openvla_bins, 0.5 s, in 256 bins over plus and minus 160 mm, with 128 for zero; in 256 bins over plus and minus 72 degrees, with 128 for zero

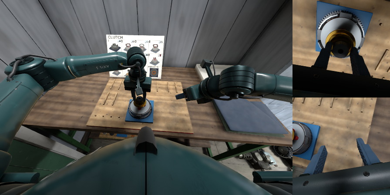R 176 -12 441, -21 13 97, 94 -26 23, 63. L -35 5 489, 0 66 75, -99 -9 7, 39. Base. Head 0 49. Camera 496, 0 -66 -75

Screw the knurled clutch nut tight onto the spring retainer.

128 128 128 128 128 128 147 128 128 128 128 62 53 90 128 128 128 128 128
